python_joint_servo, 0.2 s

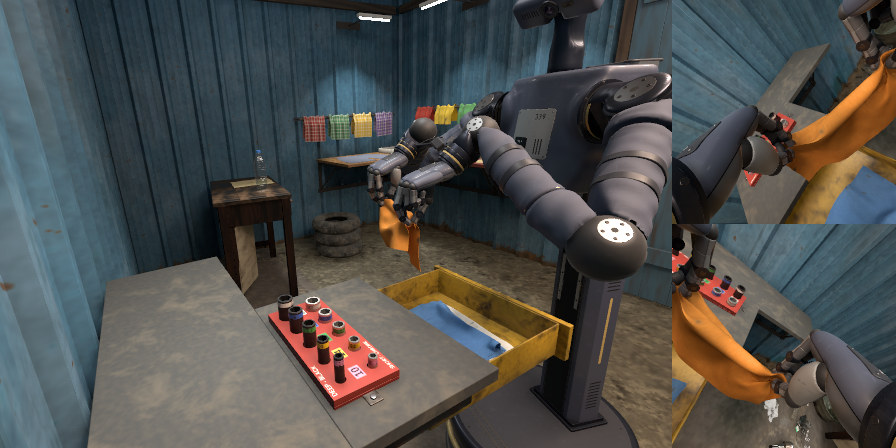R joints 44 34 -48 135 23 -100 52, 475 -106 980, 19 0 -98, 97 18 18, 0, tips 16 30 123, 23 44 124, 5 42 123, -10 42 56, -22 41 51. L joints 49 32 -54 134 24 -102 57, 465 83 981, 17 0 -98, -97 19 -17, 0, tips 17 -40 123, 25 -53 125, 5 -53 124, -10 -43 56, -22 -42 51. Torso joints 684. Base. Camera 757 785 1207, -17 -94 -29, -98 19 -5
right.servo_j([0.776, 0.594, -0.840, 2.349, 0.409, -1.742, 0.904])
right.gripper.move(0.000)
right.move_thumb(0.016, 0.030, 0.123)
right.move_index(0.023, 0.044, 0.124)
right.move_middle(0.005, 0.042, 0.123)
right.move_ring(-0.010, 0.042, 0.056)
right.move_little(-0.022, 0.041, 0.051)
left.servo_j([0.855, 0.560, -0.942, 2.346, 0.423, -1.775, 0.993])
left.gripper.move(0.000)
left.move_thumb(0.017, -0.040, 0.123)
left.move_index(0.025, -0.053, 0.125)
left.move_middle(0.005, -0.053, 0.124)
left.move_ring(-0.010, -0.043, 0.056)
left.move_little(-0.022, -0.042, 0.051)
torso.move(0.684)
base.move(0.000, 0.000, 0.000)

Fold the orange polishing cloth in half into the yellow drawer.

right.servo_j([0.775, 0.597, -0.838, 2.351, 0.410, -1.741, 0.903])
right.move_thumb(0.016, 0.045, 0.118)
right.move_index(0.020, 0.037, 0.120)
right.move_middle(0.005, 0.037, 0.120)
right.move_little(-0.021, 0.041, 0.051)
left.servo_j([0.856, 0.559, -0.942, 2.347, 0.422, -1.777, 0.993])
left.move_thumb(0.017, -0.058, 0.116)
left.move_index(0.022, -0.043, 0.121)
left.move_middle(0.005, -0.046, 0.120)
left.move_little(-0.021, -0.042, 0.051)
base.move(0.000, 0.000, 0.110)
